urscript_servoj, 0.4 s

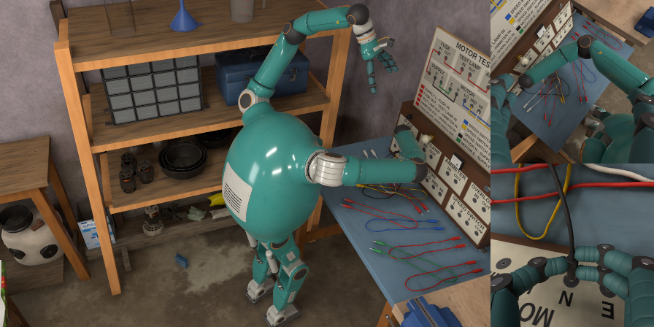R joints 81 45 -74 81 60 -88 -25, 585 -226 54, 26 -32 -91, 20 94 -27, 5, tips 0 -12 129, 12 10 130, -12 11 131. L joints 159 31 -75 65 -46 85 -79, 283 -174 612, 26 -46 -85, -93 -34 -11, 126, tips 0 75 145, 12 -74 147, -12 -74 147. Torso joints 476. Base. Camera -809 -997 1350, 41 63 -66, 84 -54 0
servoj([1.4171, 0.7856, -1.2831, 1.4205, 1.0409, -1.5345, -0.4384]) # right
rq_move(245) # right
set_thumb([0.000, -0.012, 0.129]) # right
set_index([0.012, 0.010, 0.130]) # right
set_middle([-0.012, 0.011, 0.131]) # right
servoj([2.7742, 0.5490, -1.3131, 1.1387, -0.8080, 1.4810, -1.3778]) # left
rq_move(0) # left
set_thumb([0.000, 0.075, 0.145]) # left
set_index([0.012, -0.074, 0.147]) # left
set_middle([-0.012, -0.074, 0.147]) # left
set_torso([0.476])
set_base([0.000, 0.000, 0.0000])

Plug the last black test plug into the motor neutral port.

servoj([1.4238, 0.7658, -1.2820, 1.3567, 1.0411, -1.5159, -0.4777]) # right
rq_move(255) # right
set_thumb([0.000, 0.004, 0.118]) # right
set_index([0.012, -0.003, 0.122]) # right
set_middle([-0.012, -0.003, 0.123]) # right
servoj([2.7719, 0.5476, -1.3139, 1.1356, -0.8083, 1.4812, -1.3806]) # left
